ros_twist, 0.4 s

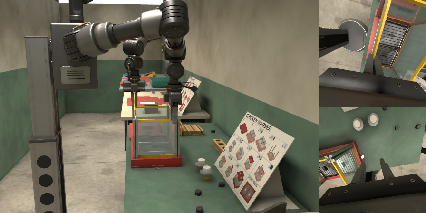R 444 -252 263, 0 0 -100, -11 -99 0, 41. L 313 52 277, 1 6 -100, 99 -11 0, 3. Base. Camera 130 -1442 566, 20 96 -20, 98 -21 0

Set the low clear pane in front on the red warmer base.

right_twist: {linear: {x: 0.000, y: 0.000, z: 0.000}, angular: {x: 0.00, y: 0.00, z: 0.00}}
right_gripper: {position: 0.041}
left_twist: {linear: {x: 0.000, y: -0.002, z: -0.016}, angular: {x: -0.08, y: 0.00, z: 0.00}}
left_gripper: {position: 0.000}
cmd_vel: {linear: {x: 0.000, y: 0.000}, angular: {z: 0.000}}
